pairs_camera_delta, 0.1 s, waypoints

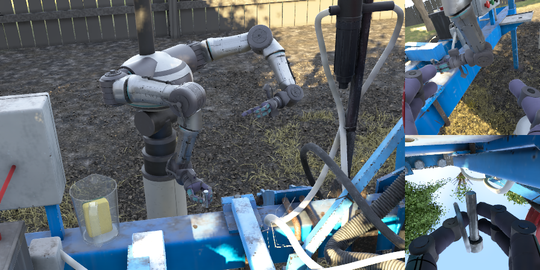R 8 175 1345, 45 44 -78, 89 -23 39, 4, tips 0 -7 97, 8 8 97, -8 8 97. L 152 -66 1553, -81 37 -45, -49 -2 87, 57, tips 0 35 96, 8 -33 97, -8 -33 97. Camera 1475, -5 -90 -44

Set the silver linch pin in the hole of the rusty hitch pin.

R: position x=+27 y=-51 z=+21 rotation rx=-1.0 ry=-20.0 rz=-9.7 grip=-4 thumb thumb_x=+0 thumb_y=+7 thumb_z=-3 index index_x=+0 index_y=-5 index_z=-2 middle middle_x=+0 middle_y=-6 middle_z=-2 | L: position x=-5 y=+10 z=-1 rotation rx=+4.0 ry=-2.6 rz=+0.4 grip=-18 thumb thumb_x=+0 thumb_y=-10 thumb_z=+0 index index_x=+0 index_y=+10 index_z=+0 middle middle_x=+0 middle_y=+10 middle_z=+0
